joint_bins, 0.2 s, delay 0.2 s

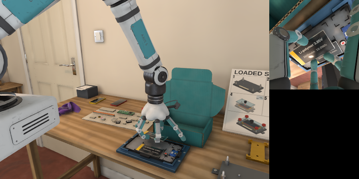R joints 36 43 108 2 29 155, 461 -291 48, 0 2 -100, -97 24 0, 49, tips 0 -34 135, 104 -34 137, 18 25 133, -19 26 133, -104 -34 137. Torso joints 742. Base. Camera -210 -449 442, 91 32 -27, 32 -95 -4

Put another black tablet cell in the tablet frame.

128 128 128 128 128 128 54 128 128 128 128 128 128 128 128 128 128 128 128 129 129 130 128 128 128 128
